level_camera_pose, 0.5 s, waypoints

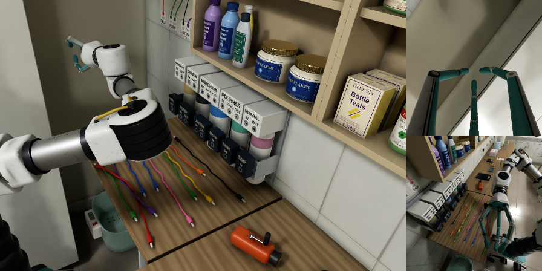R -407 383 1081, -63 20 75, -74 14 -66, 30, tips 0 -21 200, 19 11 200, -19 11 200. Base. Camera 780, 4 54 84, 100 -8 0
R398596520437520575426514434030t500500500i500500500m500500500 B500500500

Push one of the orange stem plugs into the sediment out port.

R394622506440556557477556421030
